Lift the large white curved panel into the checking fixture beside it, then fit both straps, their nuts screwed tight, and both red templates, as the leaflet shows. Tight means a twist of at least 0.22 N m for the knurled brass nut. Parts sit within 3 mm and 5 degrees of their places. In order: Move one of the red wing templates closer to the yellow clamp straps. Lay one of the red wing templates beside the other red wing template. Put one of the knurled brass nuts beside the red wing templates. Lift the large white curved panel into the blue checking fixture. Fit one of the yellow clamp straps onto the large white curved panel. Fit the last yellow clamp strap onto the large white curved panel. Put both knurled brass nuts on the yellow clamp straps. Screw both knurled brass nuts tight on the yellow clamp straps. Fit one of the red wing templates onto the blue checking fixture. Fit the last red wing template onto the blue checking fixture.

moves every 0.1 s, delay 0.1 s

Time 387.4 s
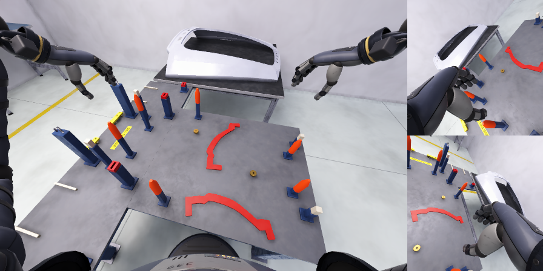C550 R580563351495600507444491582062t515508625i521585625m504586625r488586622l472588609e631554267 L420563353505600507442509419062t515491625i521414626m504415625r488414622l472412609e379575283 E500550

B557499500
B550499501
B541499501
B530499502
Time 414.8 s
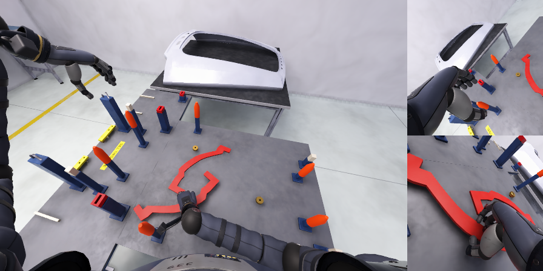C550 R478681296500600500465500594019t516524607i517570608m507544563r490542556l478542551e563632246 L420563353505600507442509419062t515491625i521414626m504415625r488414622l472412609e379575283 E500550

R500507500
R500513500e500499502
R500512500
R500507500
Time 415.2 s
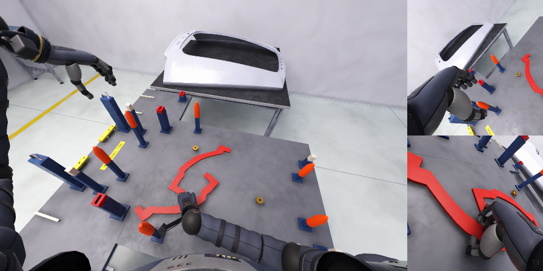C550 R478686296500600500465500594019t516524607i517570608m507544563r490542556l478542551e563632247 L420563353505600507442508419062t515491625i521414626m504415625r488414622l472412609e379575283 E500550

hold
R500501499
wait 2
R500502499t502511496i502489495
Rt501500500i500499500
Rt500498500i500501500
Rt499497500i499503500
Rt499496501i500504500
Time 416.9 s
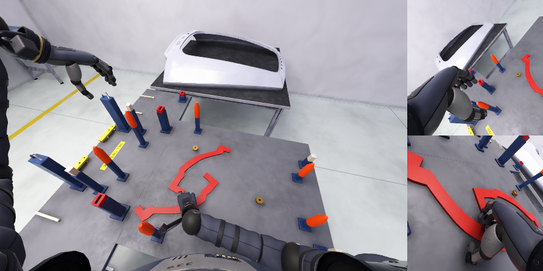C550 R478683296500600500465500594039t515510609i515583610m507544573r490541563l478540558e564632247 L420563353505600507442509419062t515491625i521414626m504415625r488414622l472412609e379575283 E500550

R500481500t501504499i501496499r500500502
Rr500500502
hold
Rt500501500
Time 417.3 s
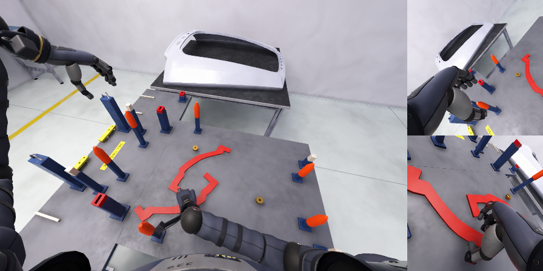C550 R478675296500600500465500594033t516514608i516580609m507544574r490541565l479539559e564632247 L420563353505600507442509419062t515491625i521414626m504415625r488414622l472412609e379575283 E500550

Rt500500501i500501502m500500501
Rt501496507i500507509m499501512
Rt503488513i502516515m498513534
Rt501479513i504522512m499544547
Rt497479507i507517505m501557537
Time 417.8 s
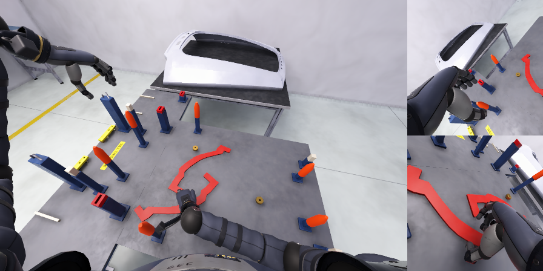C550 R478675296500600500465500594050t518506619i516593622m505549598r490541566l479539559e563632247 L420563353505600507442509419062t515491625i521414626m504415625r488414622l472412609e379575283 E500550

Rt500486502i506508501m502546517
Rt499495500i504502500m501525502
Rt500498500i502501500
hold
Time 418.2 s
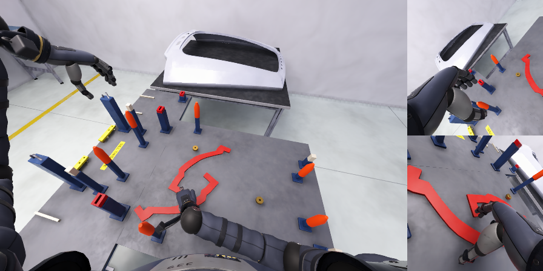C550 R478675296500600500465500594096t516488623i523606624m506604626r490541566l479539559e563632247 L420563353505600507442509419062t515491625i521414626m504415625r488414622l472412609e379575283 E500550

hold
R525496503500498500500t500504501i500498501m500498500e526496504
R550491505500496500500t500513503i500494502m500493501r500500499l500500499e551490504
R560490506500495500500t499506501i500496501m500495500r500500501l500500501e561484502
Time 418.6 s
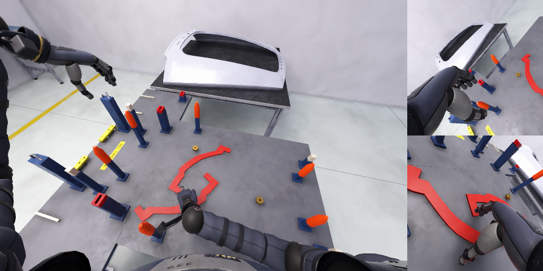C550 R485674297500600500464500593096t516490624i524605625m506605625r490541566l479539559e575630248 L420563353505600507442509419062t515491625i521414626m504415625r488414622l472412609e380575283 E500550

R560490505500495500500t499504500i500495500m500496499e559479500
R559490505500495500500m500496500e559473499
R557489505500495500500t500505500i500496500m500495500
R557490505499495500500t500506499i500495500m500495500
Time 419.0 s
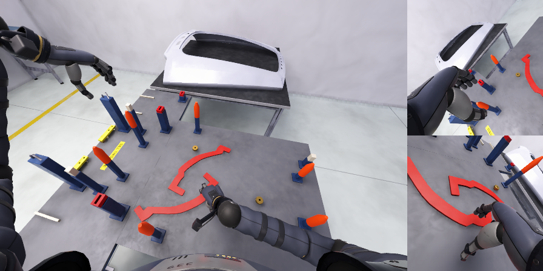C550 R510670299500600500456500590087t515497626i524599625m506598625r490541566l478539560e600618247 L420563353505600507442509419062t515491625i521414626m504415625r488414622l472412609e379575283 E500550

R558490505499495500500t500508499i500494500m500495500
R559490506500495500500t500503500i500495500m500495500
R559490506500495500500t500505500i500492500m500495500
R558490505500495500500t500504500i500495500m500495500
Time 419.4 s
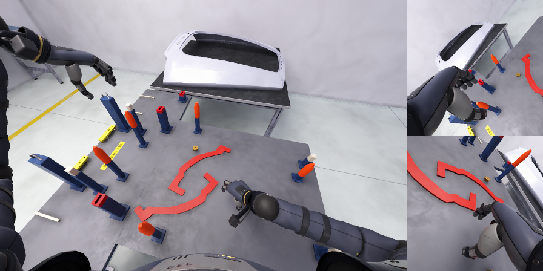C550 R536665301500600500449500586073t515504625i524592625m506591625r490541566l478539560e622597244 L420563353505600507442509419062t515491625i521414626m504415625r488414622l472412609e379575283 E500550

R557491505500496499500t500508500i500492500m500492500
R554494505500496500500t500504500m500495500
R547499505500496500500t500503500i500495500m500495500
R531512503i500499500m500499500
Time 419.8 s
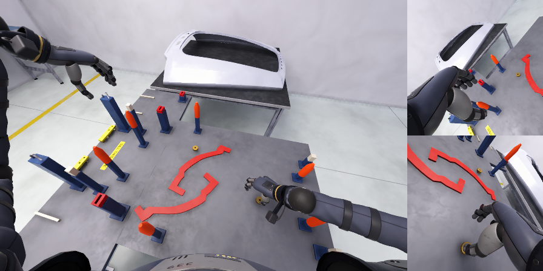C550 R560662303500600500444500583058t515510625i524583625m506584625r490541566l478539560e633576241 L420563353505600507442509419062t515491625i521414626m504415625r488414622l472412609e379575283 E500550

R514523501t501512499i500494500m500494499r500500498l501500498
R503519499t500502500i500498500m500497500r500499500l501500500
Rt500509499i500494499m500495499r500500499l500500499
Rt500496500i500501500m500501500r500500501l500500501
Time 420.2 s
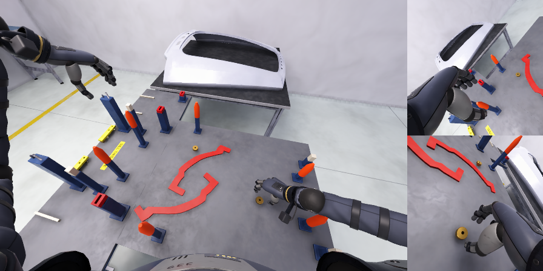C550 R566669303500600500443500582048t515517624i524579625m506580625r490540566l479539559e633577240 L420563353505600507442508419062t515491625i521414626m504415625r488414622l472412609e379575283 E500550

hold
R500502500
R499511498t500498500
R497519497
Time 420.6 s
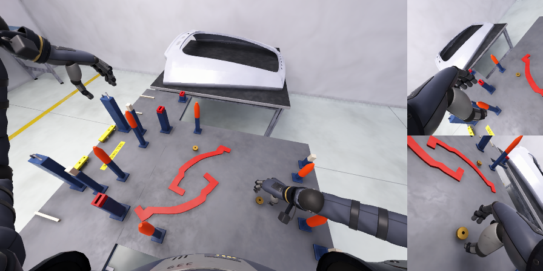C550 R566670303500600500443500582051t515514624i524580625m506580625r490540566l479539560e632579240 L420563353505600507442509419062t515491625i521414626m504415625r488414622l472412609e379575283 E500550

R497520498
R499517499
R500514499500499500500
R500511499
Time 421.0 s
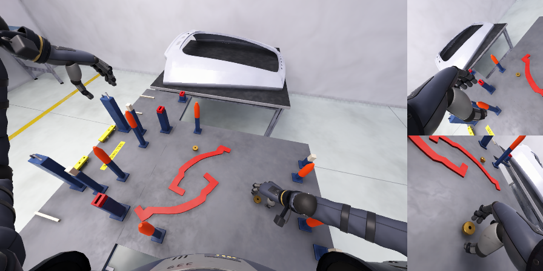C550 R565677302500600500443500582052t515514624i524581625m506580625r490540566l479539560e630584240 L420563353505600507442509419062t515491625i521414626m504415625r488414622l472412609e379575283 E500550

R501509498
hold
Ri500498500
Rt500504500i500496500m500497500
